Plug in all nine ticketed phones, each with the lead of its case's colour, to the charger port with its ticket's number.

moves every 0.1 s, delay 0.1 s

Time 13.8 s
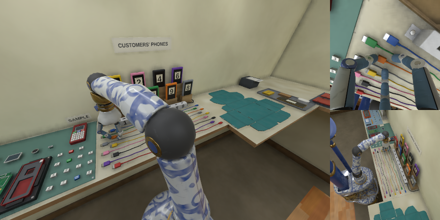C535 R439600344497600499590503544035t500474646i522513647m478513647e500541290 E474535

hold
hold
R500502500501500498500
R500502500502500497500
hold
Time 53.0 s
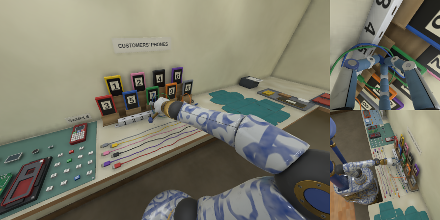C535 R485586388460540582480409535010t500478646i508503645m492503644e552544268 E474535

hold
hold
hold
hold
hold
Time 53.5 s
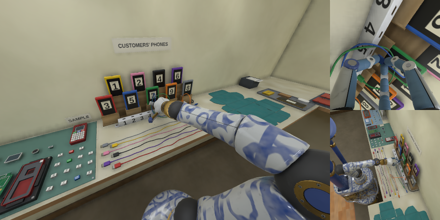C535 R485586388460540582480409535010t500478646i508503645m492503644e552544268 E474535

hold
R501502500500501499500
R501504500
R499505500
R499505500
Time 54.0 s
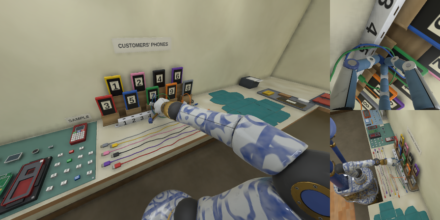C535 R486587388461541583479409535010t500478646i508503645m492503644e550543268 E474535

R500505500
R500504500
R500505500
R500507500
hold
